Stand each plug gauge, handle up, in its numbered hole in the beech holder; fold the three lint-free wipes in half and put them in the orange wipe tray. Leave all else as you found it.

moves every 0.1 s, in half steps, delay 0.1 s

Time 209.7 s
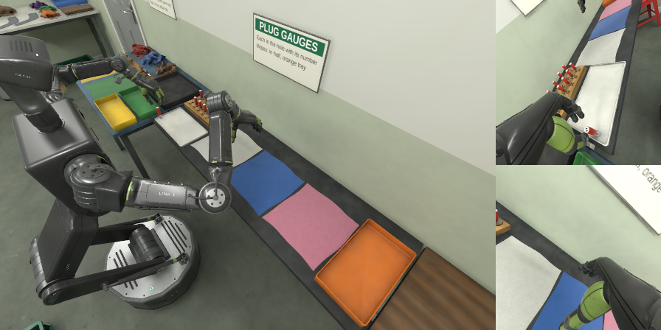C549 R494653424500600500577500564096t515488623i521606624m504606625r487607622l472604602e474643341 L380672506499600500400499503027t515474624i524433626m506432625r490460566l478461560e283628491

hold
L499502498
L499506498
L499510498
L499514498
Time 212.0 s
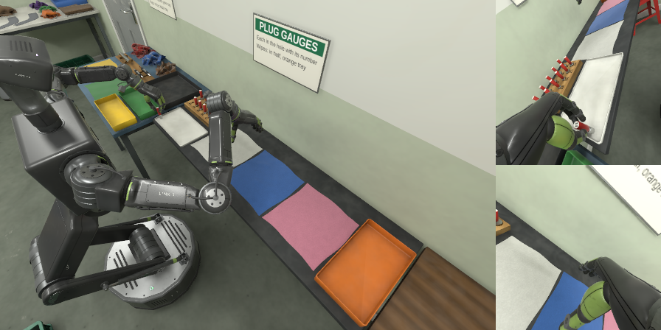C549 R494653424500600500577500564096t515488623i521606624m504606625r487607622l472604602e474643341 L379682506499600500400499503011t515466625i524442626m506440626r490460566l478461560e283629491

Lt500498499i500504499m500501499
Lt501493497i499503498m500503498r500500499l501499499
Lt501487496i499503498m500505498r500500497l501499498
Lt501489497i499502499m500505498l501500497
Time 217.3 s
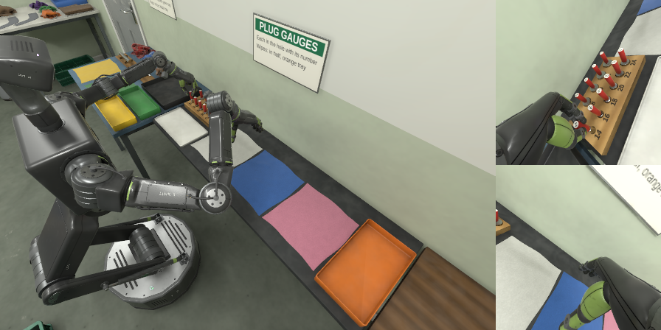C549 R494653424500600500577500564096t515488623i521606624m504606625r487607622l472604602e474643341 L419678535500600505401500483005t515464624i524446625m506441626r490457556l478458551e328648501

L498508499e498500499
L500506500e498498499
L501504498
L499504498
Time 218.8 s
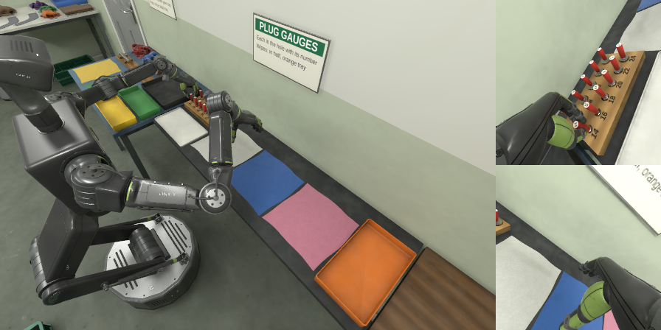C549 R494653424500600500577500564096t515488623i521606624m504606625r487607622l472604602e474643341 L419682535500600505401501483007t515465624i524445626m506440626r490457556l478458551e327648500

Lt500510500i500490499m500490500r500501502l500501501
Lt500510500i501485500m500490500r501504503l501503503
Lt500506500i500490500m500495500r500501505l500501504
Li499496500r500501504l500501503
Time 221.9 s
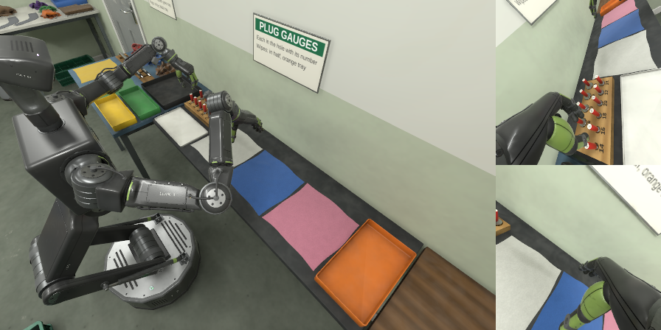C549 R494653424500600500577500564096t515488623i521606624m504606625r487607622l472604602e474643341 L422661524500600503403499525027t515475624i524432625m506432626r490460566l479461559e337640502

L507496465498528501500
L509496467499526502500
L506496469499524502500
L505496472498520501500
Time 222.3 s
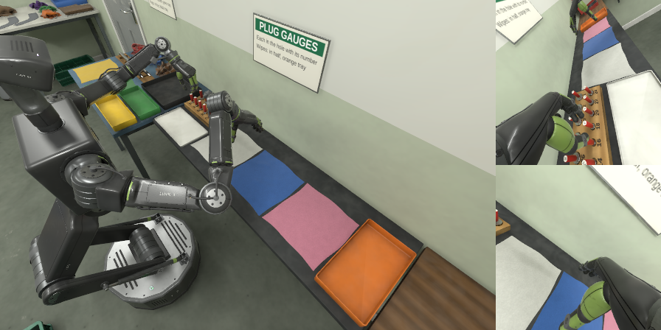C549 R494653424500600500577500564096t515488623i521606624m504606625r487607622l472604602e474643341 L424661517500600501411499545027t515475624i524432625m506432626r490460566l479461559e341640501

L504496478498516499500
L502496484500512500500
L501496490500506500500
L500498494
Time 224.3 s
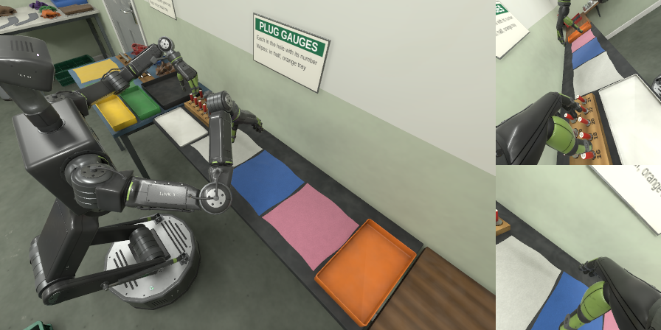C549 R494653424500600500577500564096t515488623i521606624m504606625r487607622l472604602e474643341 L425660512499600500418499558066t515494626i523409628m506417627r490460592l479464575e345640500

Lt500513497i499491497m499481498r499449520l490436517
Lr501472501l496457497
Lr501487497l501486495
Ll502495497
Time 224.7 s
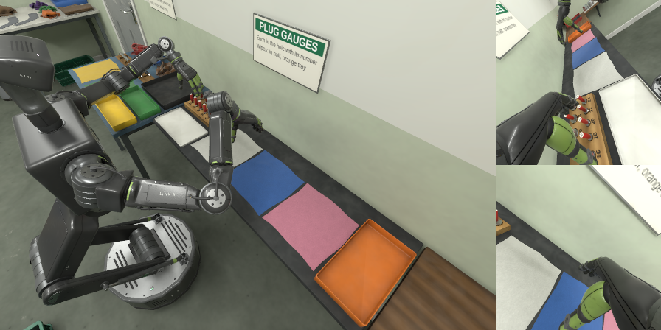C549 R494653424500600500577500564096t515488623i521606624m504606625r487607622l472604602e474643341 L425660512499600500418499558096t515512623i521395624m504394626r487401623l471398604e345640500

R496498501502500501500 Li500499500r500494499l500498499
R490502506503500505500
R482506512506498508500e499502502
R474508520511498513500e500500500
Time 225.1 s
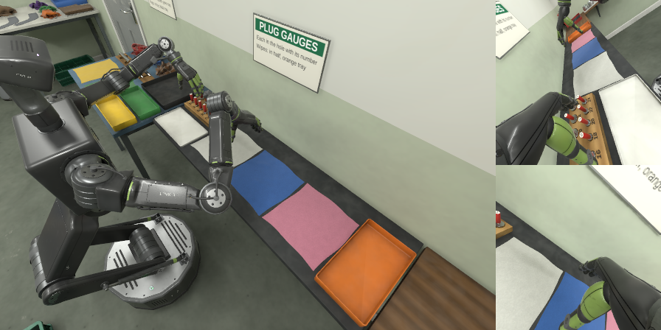C549 R493653425498600502577501564096t515488623i521606624m504606625r487607622l472604602e474643341 L425660512499600500418499558096t515512623i521394624m504393626r487393621l472396602e345640500

R464510528514498518500e499504504
R452512533516498525500e498506508
R440514538519498532500e497512505
R432514540520498536500e497512505
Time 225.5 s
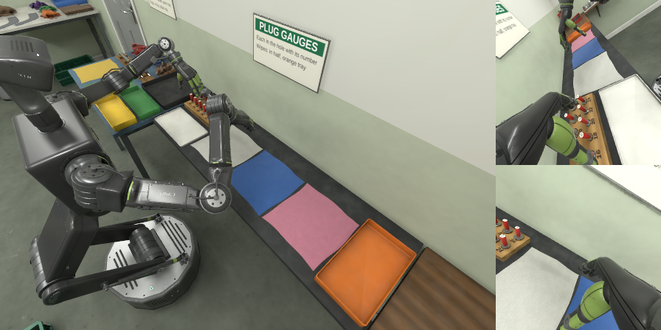C549 R484656432482597512575506565096t515488623i521606624m504606625r487607622l472604602e473644342 L425660512499600500418499558096t515512623i521394624m504393626r487393622l472396602e345640500

R423512542521500545500e497510503
R412506543521502553500e497510503
R404500543519506561500e497512505
R399492540517508569500e496514509
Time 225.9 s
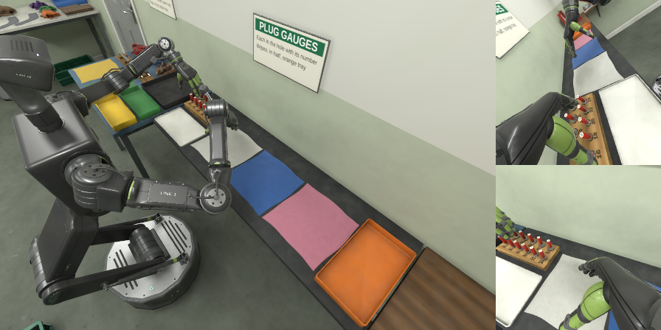C549 R464658443449582527571522567096t515488623i521606624m504606625r487607622l472604602e473646342 L425660512499600500418499558096t515512623i521394624m504393626r487393622l472396602e345640500

R398484535515510576500e495518505
R401474532511512584500e495518505
R406462529507514591500e493518504 Le499494502
R415452525501516598500e492518506
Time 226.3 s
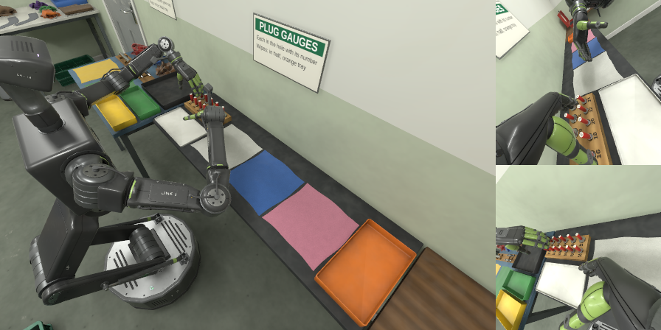C549 R441652451415536539553554566096t515488623i521606624m504606625r487607622l472604602e472650344 L425660512499600500418499558096t515512623i521394624m504393626r487393622l472396602e345640500

R428442523496516602500e492520506
R445436521491516607500e492520506
R464430518486514608500e492520506
R483428516484512609500e491522504
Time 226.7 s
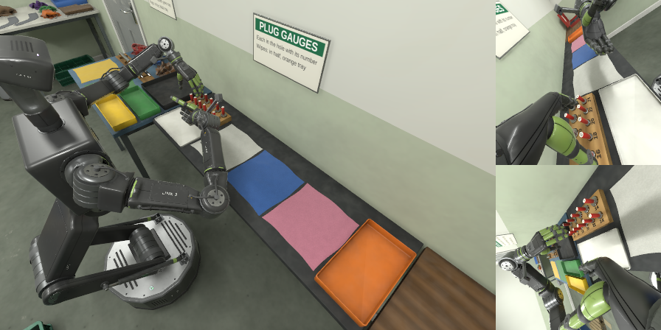C549 R427637457419468550504581558096t515488623i521606624m504606625r487607622l472604602e470654345 L425660512499600500418499558096t515512623i521394624m504393626r487393622l472396602e344640501

R502430515484512609500e491520504
R521436514482514607500e491518502
R536448513482512603500e491520502
R545458510482512601500e491518502
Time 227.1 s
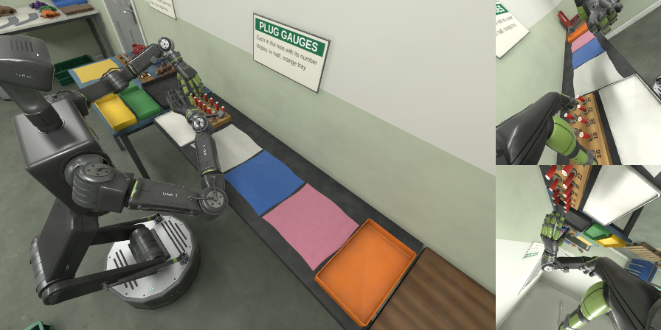C549 R431621462471428563444566550096t515488623i521606624m504606625r487607622l472604602e468658345 L425660512499600500418499558096t515512623i521394624m504393626r487393622l472396602e344640501

R549474509479512598500
R549494509475510595500
R546512508472510592500
R538530506467508587500e491516502
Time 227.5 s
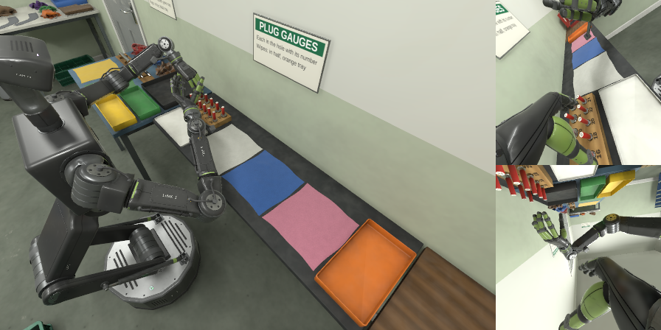C549 R444618465529441576415520548096t515488623i521606624m504606625r487607622l472604602e467661346 L425660512499600500418499558096t515512623i521394624m504393626r487393622l472396602e344640501

R526548505464506584500
R511562505458504580500
R499566504455502577500e495504511
R485568500453500570500e494506515
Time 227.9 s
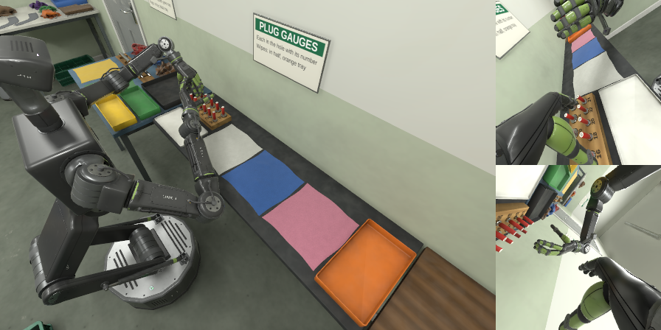C549 R450631467554494584417480552096t515488623i521606624m504606625r487607622l472604602e465664346 L425660512499600500418499558096t515512623i521394624m504393626r487393622l472396602e344640501

R474568497450498565500e499500520
R465564493449498561500e502492525
R460554487449498555500e505484530
R455544482448498548500e503482538
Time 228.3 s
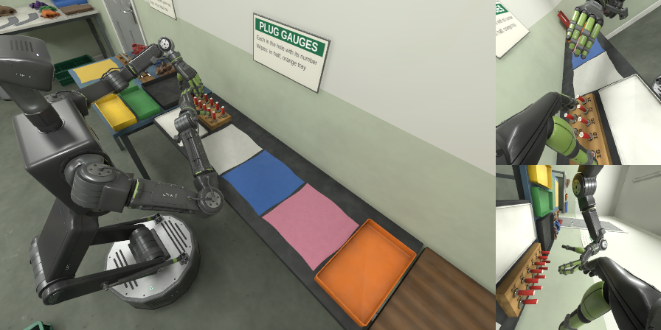C549 R443649466542550576431464562096t515488623i521606624m504606625r487607622l472604602e464664351 L425660512499600500418499558096t515512623i521394624m504393626r487393622l472396602e344640501

R452534479448496542500e504478540
R453524475450494534500e504472540
R454514469451494529500e504472540
R459506469454496525500
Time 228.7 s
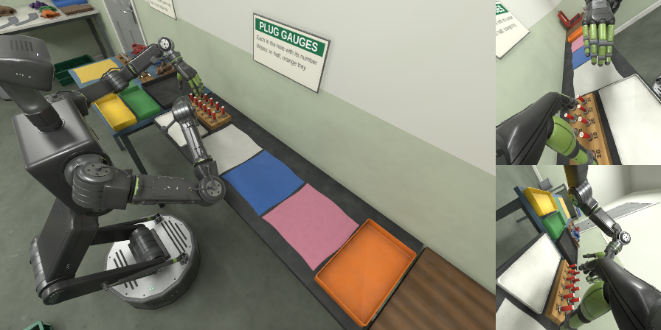C549 R432658461520585549438471573096t515488623i521606624m504606625r487607622l472604602e465660359 L425660512499600500418499558096t515512623i521394624m504393626r487393622l472396602e344639501

R463500466458496520500
R467496467463494515500
R471492468468494512500
R475490469471496509500
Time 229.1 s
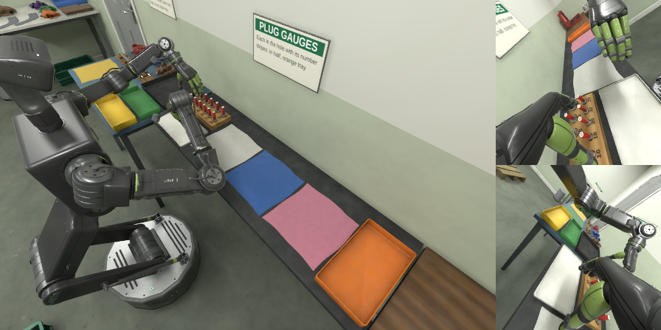C549 R423659453505598521439486578096t515488623i521606624m504606625r487607622l472604602e466653366 L425660512499600500418499558096t515512623i521394624m504393626r487393622l472396602e344640501

R480490472476496506500
R486490476481496503500
R490492481485498502500
R493494486489498501500
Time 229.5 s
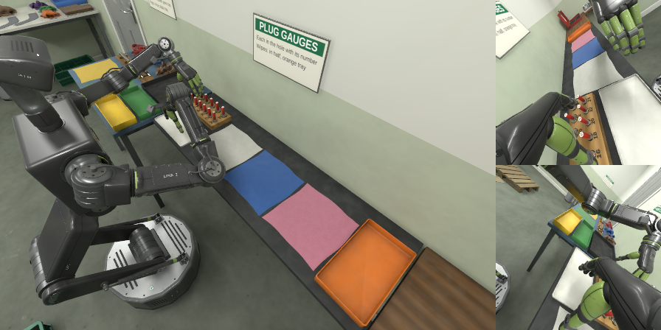C549 R419657447501600504437498577096t515488623i521606624m504606625r487607622l472604602e466649371 L425660512499600500418499558096t515512623i521394624m504393626r487393622l472396602e344640501

R494496490
R497496495498500501500
hold
R501498498
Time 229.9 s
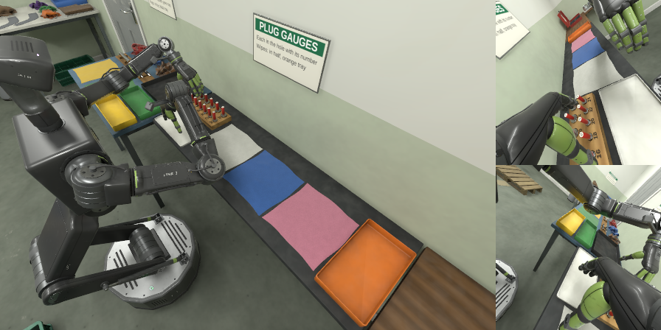C549 R418656445500600499436500577096t515488623i521606624m504606625r487607622l472604602e466647372 L425660512499600500418499558096t515512623i521394624m504393626r487393622l472396602e344640501

hold
hold
hold
R499498496
R499496496
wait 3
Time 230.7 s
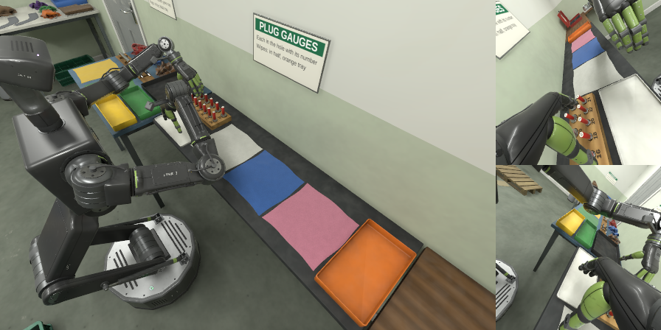C549 R418656445500600500436500577096t515488623i521606624m504606625r487607622l472604602e466647372 L425660512499600500418499558096t515512623i521394624m504393626r487393622l472396602e344640501

B502496500
B509486500
B517473499
B524462499
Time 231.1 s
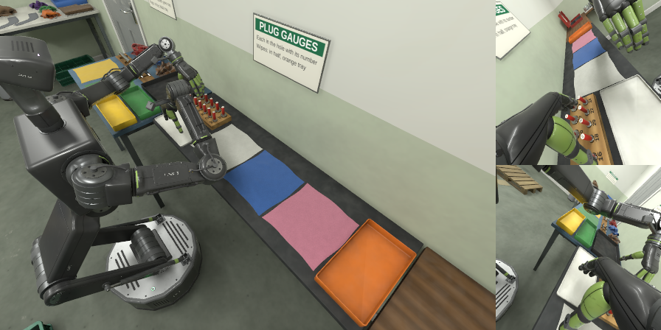C549 R421656444501600499436501577096t515488623i521606624m504606625r487607622l472604602e469647371 L428660511500600500418500557096t515512623i521394624m504393626r487393622l472396602e347640500

B528455499
B529454499
B526458499
B521466499
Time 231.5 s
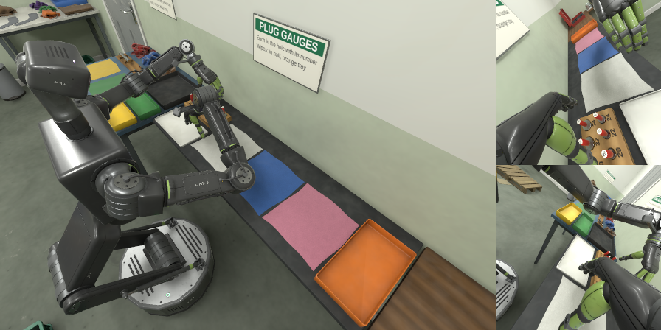C549 R446656436499600500437500577096t515488623i521606624m504606625r487607622l472604602e489647363 L453660502499600500419499558096t515512623i521394624m504393626r487393622l472396602e369640493

B514477500
R492496500501500498500 B506490500
hold
R491498502
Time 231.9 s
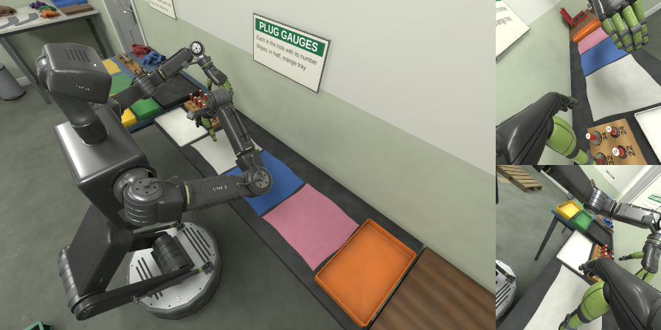C549 R455656432500600500437500577096t515488623i521606624m504606625r487607622l472604602e501647359 L462660499499600501419499558096t515512623i521394624m504393626r487393622l472396602e380640489

hold
hold
hold
hold
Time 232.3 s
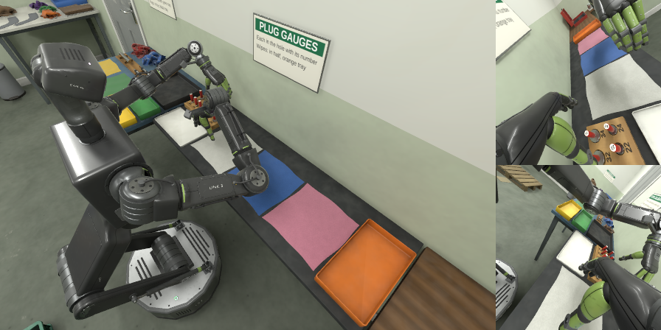C549 R454656433500600500437500577096t515488623i521606624m504606625r487607622l472604602e501647359 L460660500499600500419499558096t515512623i521394624m504393626r487393622l472396602e380640489

hold
hold
hold
R501500498t500504501i500496501m500495500r500495500l500497502 L504498493t500495501i500504501m500505499r500505500l500503502
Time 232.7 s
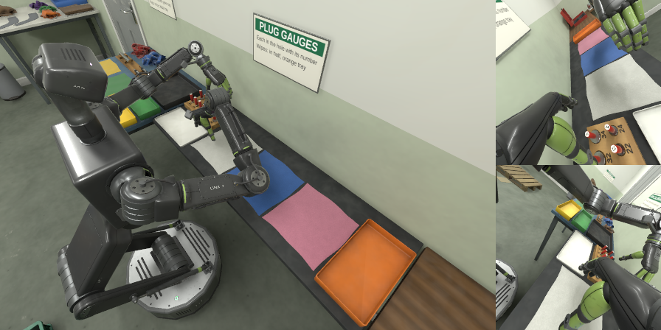C549 R454656433500600500437500577096t515488623i521606624m504606625r487607622l472604602e501647359 L461660500499600500419499558096t515512623i521394624m504393626r487393622l472396602e380640489

R501502498t500512501i500488501m500488500r500488500l500491505 L507498487500502500500t500488501i500512501m500512499r500512500l501509505
R501508498t500511501i500487501m500488500r500488500 L513498481t500487501i500513501m500512500r500512500
R499512498t500513500i500488500m500488500r500488500l501491504 L519498476500504500500t500487500i500512500m500513500r500512500l501509504
R499514498t500512500i500489500m500488500r500488500l501490503 L527498468500504500500t500487500i500512500m500513500r500512500l500509503
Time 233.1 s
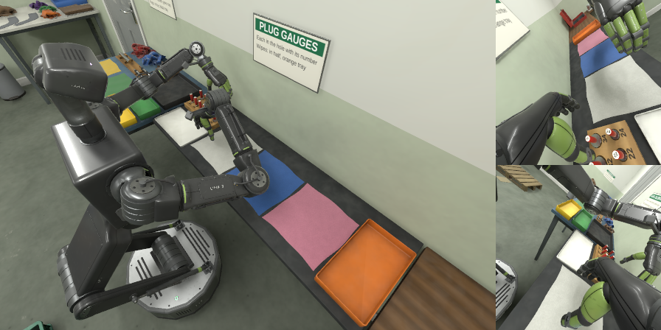C549 R454658433500600500437500577080t515499624i521593626m504595625r488595622l472596607e501648359 L463660497499600500419499559079t515500624i521407625m504405625r487405622l472404607e381640489

R499516498t500512500i500489500m500488500r500488500l501490502 L530496462500504500500t500487500i500512500m500512500r500512500l500509502
R501518498t500512500i500489500m500488500r500488500l500492501 L533496459500506500500t500494500i500511500m500512500r500512500l500508501
R500520500t500506500i500499500m500499500r500495500l500495500 L536498456500508500500t500495500i500505500m500505500r500505500l500506500
R498522499t501518498i500493499m500497499r500496500l500495500 L537498454500506500500t500497500i500503500m500504500r500505500l500505500
